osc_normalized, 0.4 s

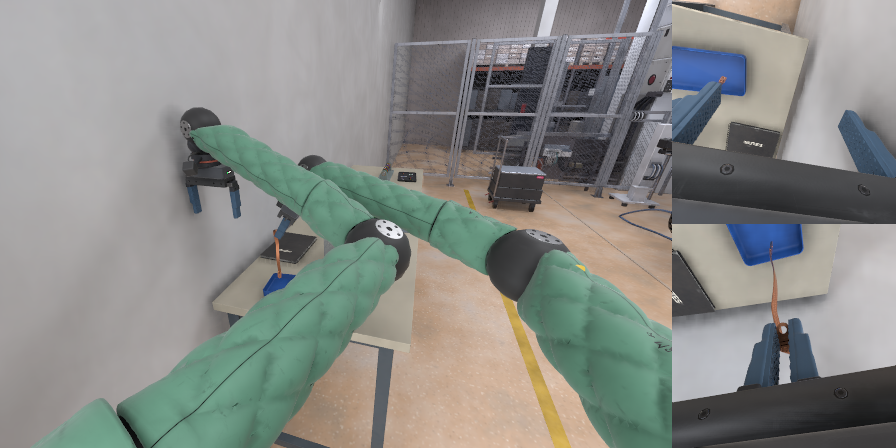R 832 392 204, -5 50 -87, -99 -11 0, 10. L 749 527 289, 0 0 -100, 0 100 0, 110. Camera 156 29 573, 87 25 -41, 28 -96 0

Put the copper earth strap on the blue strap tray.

[-0.016, -0.002, -0.069, 0.000, 0.000, 0.000, 0.99, 0.000, 0.000, 0.000, 0.000, 0.000, 0.000, -1.00]
